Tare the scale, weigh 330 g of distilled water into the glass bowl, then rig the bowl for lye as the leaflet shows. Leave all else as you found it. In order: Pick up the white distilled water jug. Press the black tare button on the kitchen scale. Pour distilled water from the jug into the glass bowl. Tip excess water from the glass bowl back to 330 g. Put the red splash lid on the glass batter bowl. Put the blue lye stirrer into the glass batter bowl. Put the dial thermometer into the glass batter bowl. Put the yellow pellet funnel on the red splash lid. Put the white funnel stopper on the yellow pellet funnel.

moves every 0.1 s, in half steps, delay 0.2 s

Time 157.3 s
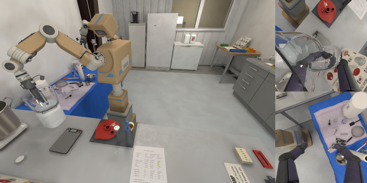C533 R335588602478592468417500556075t500454646i500545647e404534631 L346610398529595491551476417000t500508646i500493646e366520449

L502486506502500503500e505498492
L500486504e503498493
L499488506503502501500e501500494
L498488508502502499500e500502496
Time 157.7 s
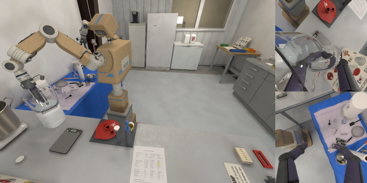C533 R335588602478592468417500556075t500454646i500545647e404534631 L346610399530595490551476417000t500508646i500493646e366520449

L498488508500502500500e499502498
L498486508500502500500e499500498
L498488508500502500500e498502497
L498488508500500500500e498504497
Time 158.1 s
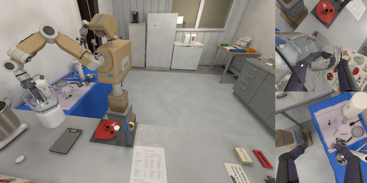C533 R335588602478592468417500556075t500454646i500545647e404534631 L345610399532594488549473417000t500508646i500493646e365521451

L497488507500500500500e498504497
L499488506502500499500e498502494
L500488507502500499500e498502494
L500488507500500500500e500502496
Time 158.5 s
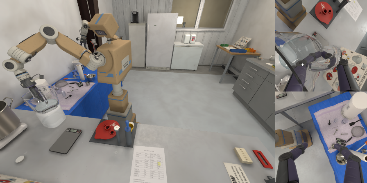C533 R335588602478592468417500556075t500454646i500545647e404534631 L344609400535593485548469418000t500508646i500492646e363522453

Le501500494
L500488504e502498492
L502488503504500502500e502498489
L502490503e502498489
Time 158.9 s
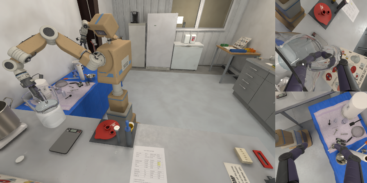C533 R335588602478592468417500556075t500454646i500545647e404534631 L344609401538591483547466419000t500507646i500492647e362523454

Le504496488
Le505496490
Le505496490
Le505496490
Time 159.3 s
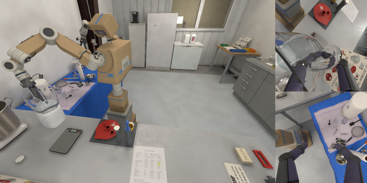C533 R335588602478592468417500556075t500454646i500545647e404534631 L343609401538591483547465419000t500507646i500492647e362524454

Le505494490
Le505496490
Le505496490
Le505496490
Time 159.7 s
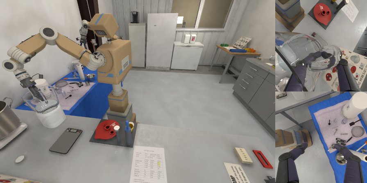C533 R335588602478592468417500556075t500454646i500545647e404534631 L343609401538591483547465419000t500507646i500492647e362524454

hold
hold
hold
hold
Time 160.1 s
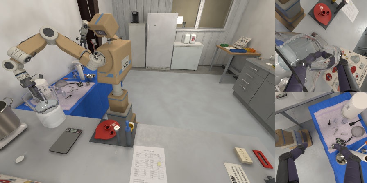C533 R335588602478592468417500556075t500454646i500545647e404534631 L343610401538591483547465419000t500507646i500492647e362524454

hold
hold
hold
hold
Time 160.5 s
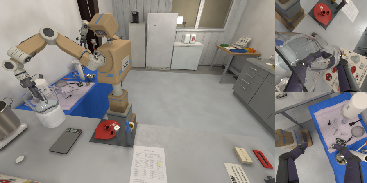C533 R335588602478592468417500556075t500454646i500545647e404534631 L343610401538591483547465419000t500507646i500492647e362524454

hold
L502488503502500503500
L502486503
L502486503501500502500
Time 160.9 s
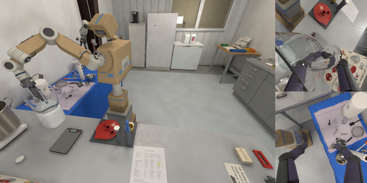C533 R335588602478592468417500556075t500454646i500545647e404534631 L343610401538591483547465419000t500507646i500492647e362524454

L502484503
L502486503501500502500
L502486503
Li500530481
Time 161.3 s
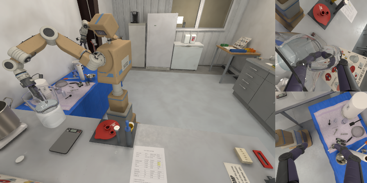C533 R335588602478592468417500556075t500454646i500545647e404534631 L343609401539590482546464419000t500507646i500492647e361524455

hold
hold
hold
hold
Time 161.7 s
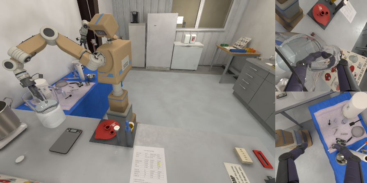C533 R335588602478592468417500556075t500454646i500545647e404534631 L343609401540590481546463419000t500507646i500492647e361524456

hold
hold
hold
L503490505
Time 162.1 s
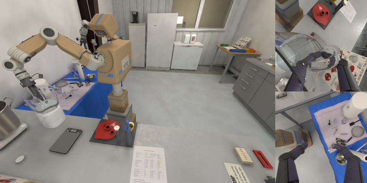C533 R335588602478592468417500556075t500454646i500545647e404534631 L343609401540590481546463419000t500507646i500492647e361524456

hold
hold
hold
hold
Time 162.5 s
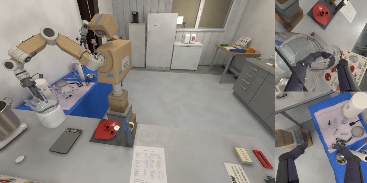C533 R335588602478592468417500556075t500454646i500545647e404534631 L343609401540590481546463419000t500507646i500492647e361524456

hold
hold
hold
hold
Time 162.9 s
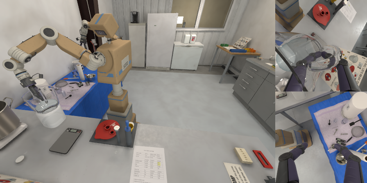C533 R335588602478592468417500556075t500454646i500545647e404534631 L343609401540590481546463419000t500507646i500492647e361524456

hold
hold
hold
hold
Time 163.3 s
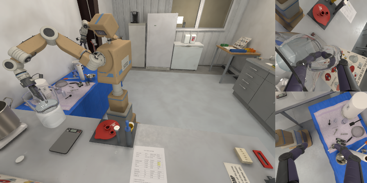C533 R335588602478592468417500556075t500454646i500545647e404534631 L343609401540590481546463419000t500507646i500492647e361524456

hold
L502486503504500502500
hold
L502486503
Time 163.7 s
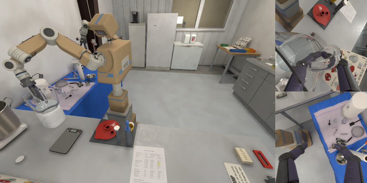C533 R335588602478592468417500556075t500454646i500545647e404534631 L343609401540590481546463419000t500507646i500492647e361524456

L500486504501500502500
L500484504
hold
L502486503
